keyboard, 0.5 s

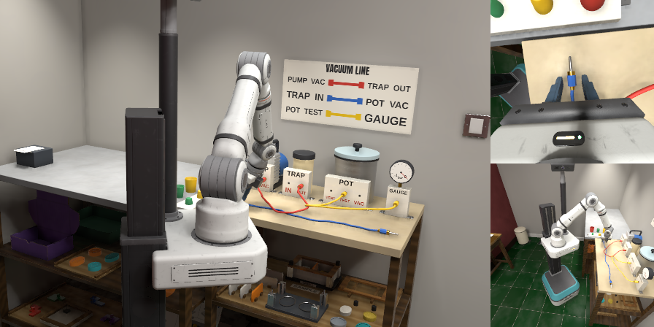R 9 612 1831, -34 92 17, 45 1 89, 36. Base. Camera 636, 1 25 97, 100 -4 0

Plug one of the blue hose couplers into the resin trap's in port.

> a1 f6 x36
